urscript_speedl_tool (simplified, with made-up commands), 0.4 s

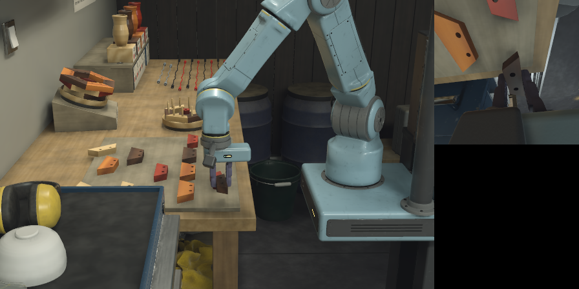R -4 533 1222, 0 100 0, 100 0 8, 23. Camera 603, 0 34 94, 100 0 0

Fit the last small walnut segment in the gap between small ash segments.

speedl(in_tool([0.207, -0.010, -0.082, -0.01, -0.01, -0.28]), a=5)
rq_move(255)
